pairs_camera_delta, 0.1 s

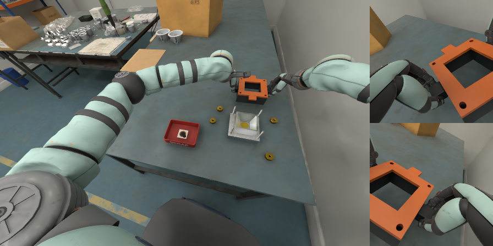R 362 -134 527, -22 46 86, 28 -81 51, 18, tips 13 23 104, 18 54 105, 3 54 105. L 224 -160 561, 43 58 69, -27 82 -51, 18, tips 12 -23 104, 17 -54 105, 3 -54 105. Base. Camera 463, -11 -55 -83

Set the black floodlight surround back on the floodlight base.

R: position x=-10 y=-9 z=-39 rotation rx=+0.0 ry=-0.1 rz=-0.1 grip=-15 thumb thumb_x=+3 thumb_y=+28 thumb_z=-12 index index_x=-1 index_y=-19 index_z=-8 middle middle_x=+1 middle_y=-10 middle_z=-4 | L: position x=-9 y=-9 z=-38 rotation rx=+0.0 ry=+0.0 rz=+0.1 grip=-15 thumb thumb_x=+3 thumb_y=-27 thumb_z=-12 index index_x=+0 index_y=+20 index_z=-8 middle middle_x=+0 middle_y=+11 middle_z=-4 | base forward=+0 left=+0 turn_left=+0.0
